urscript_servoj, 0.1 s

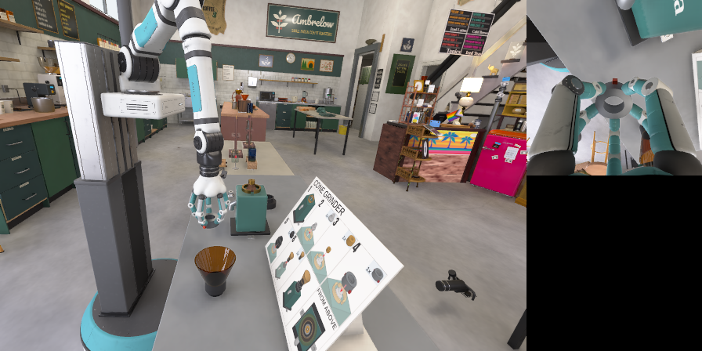R joints 44 54 115 1 11 29, 366 -291 112, 0 1 -100, 27 -96 -1, 49, tips 0 -33 146, 30 -10 146, 18 26 146, -19 27 146, -31 -10 146. Torso joints 871. Base. Camera 497 -1013 521, 5 94 -33, 100 -3 6
servoj([0.7634, 0.9404, 2.0121, 0.0252, 0.1924, 0.5064])
rq_move(176)
set_thumb([0.000, -0.033, 0.146])
set_index([0.030, -0.010, 0.146])
set_middle([0.018, 0.026, 0.146])
set_ring([-0.019, 0.027, 0.146])
set_little([-0.031, -0.010, 0.146])
set_torso([0.871])
set_base([0.000, 0.000, 0.0000])

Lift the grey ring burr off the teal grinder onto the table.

servoj([0.8042, 1.0549, 1.9446, 0.0008, 0.1456, 0.5420])
rq_move(200)
set_thumb([0.000, -0.015, 0.138])
set_index([0.005, 0.001, 0.133])
set_middle([0.004, 0.005, 0.133])
set_ring([-0.004, 0.003, 0.133])
set_little([-0.003, -0.001, 0.132])
